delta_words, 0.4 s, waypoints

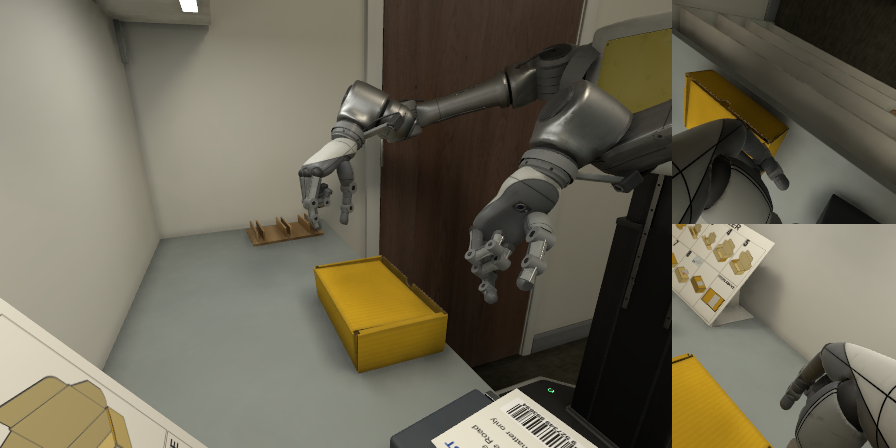R -13 187 572, 4 98 -17, -78 -7 -62, 29, tips 14 20 134, 17 82 136, 6 48 80, -11 43 71. L 199 206 356, -38 51 -77, 40 -66 -63, 21, tips 14 -24 133, 17 -76 135, 7 -47 79, -11 -43 70. Base. Camera 343, -1 32 95, 100 2 0

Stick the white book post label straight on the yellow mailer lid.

R right 5 down 11 near 3 tipaway 9 ccw 26 tipleft 2 open 4t499498500i499502500m501500500r500501500 L right 24 down 12 near 37 tipnear 18 cw 19 tipright 9 close 4t500497501i499502501m500500502r500500502 B500500500
